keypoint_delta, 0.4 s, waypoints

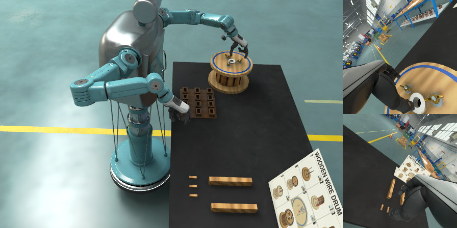R 59 994 988, 1 100 0, 96 0 -28, 26, tips 15 18 124, 15 75 125, 6 43 74. L 434 1105 1668, -1 100 0, -98 -1 20, 48, tips 15 -3 124, 15 -89 126, 6 -43 74. Base. Camera 2157, 2 69 72, 100 -2 0

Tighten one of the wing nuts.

R501501499502500501494501503t500500500i500500500m500500499 L499500499534500463470499539t500482500i500519499m500500500 B500500500
